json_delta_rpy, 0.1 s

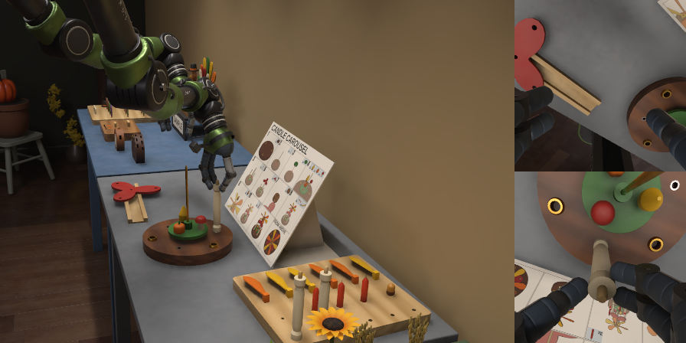R 571 -70 165, 0 0 -100, 6 100 0, 17, tips 0 -18 144, 12 16 146, -12 17 146. L 665 191 249, -13 -3 -99, 5 -100 3, 75, tips 0 47 145, 12 -46 147, -12 -45 147. Base. Camera -458 -1070 685, 72 61 -32, 65 -76 3

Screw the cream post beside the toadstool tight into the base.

{"right": {"position": {"x": 0.4, "y": 0.4, "z": 0.3}, "rotation": {"roll": 0.1, "pitch": 0.2, "yaw": 11.7}, "grip": 0.13}}
